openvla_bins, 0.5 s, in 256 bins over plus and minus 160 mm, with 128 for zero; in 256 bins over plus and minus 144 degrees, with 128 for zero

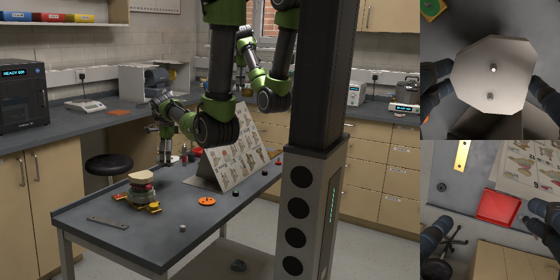R 141 -246 1703, -2 96 29, -15 28 -95, 78, tips 0 -48 146, 12 47 147, -12 47 147. L -162 71 1433, -2 96 28, 3 -28 96, 74, tips 0 47 145, 12 -44 146, -12 -44 146. Base. Camera 590, 2 -96 -29

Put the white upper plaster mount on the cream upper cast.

128 128 128 128 128 128 160 128 128 128 128 128 128 128 128 128 103 120 38 128 108 122 120 128 128 128 128 128 128 128 128 128 128 128 128
